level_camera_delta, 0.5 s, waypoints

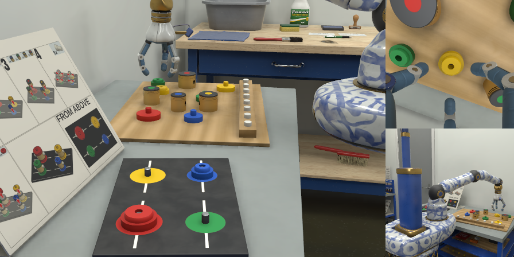R -99 317 1407, -4 100 2, -20 2 -98, 69, tips 0 -43 146, 36 21 146, -37 21 146. Base. Camera 399, 0 34 94, 100 0 0

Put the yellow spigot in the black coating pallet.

R500500499500500500501t500500500i501500500m500500500 B501495500
